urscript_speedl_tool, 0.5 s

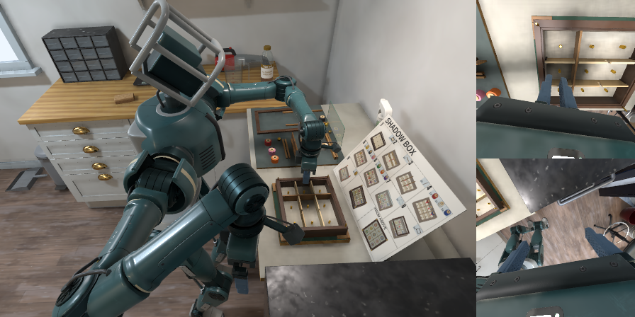R -7 524 285, 0 100 1, -17 1 -99, 110. L 206 734 702, 0 100 -1, -19 -1 -98, 16. Base. Camera 834, -3 67 74, 100 5 0

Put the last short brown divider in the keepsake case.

speedl(in_tool([0.000, 0.000, 0.000, 0.00, 0.00, 0.00]), a=5) # right
rq_move(0) # right
speedl(in_tool([-0.025, -0.134, -0.002, 0.00, -0.01, 0.67]), a=5) # left
rq_move(211) # left
set_base([0.000, 0.000, 0.000])
